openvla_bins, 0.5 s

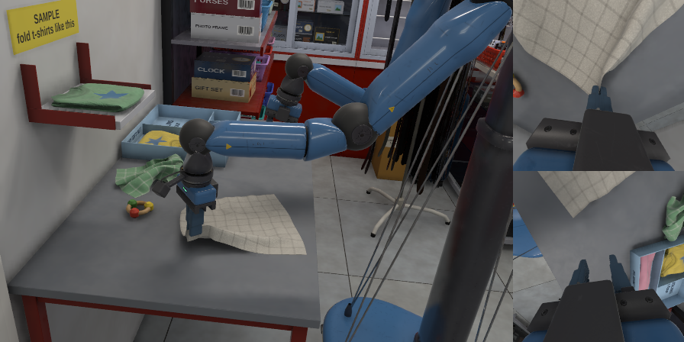R 46 -91 1321, -31 85 43, -95 -31 -6, 40. L -139 128 1012, -10 88 47, 54 44 -72, 2. Base. Camera 1443, 7 -90 -43

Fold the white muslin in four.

128 130 127 128 126 127 109 123 137 129 128 131 129 38 128 128 128
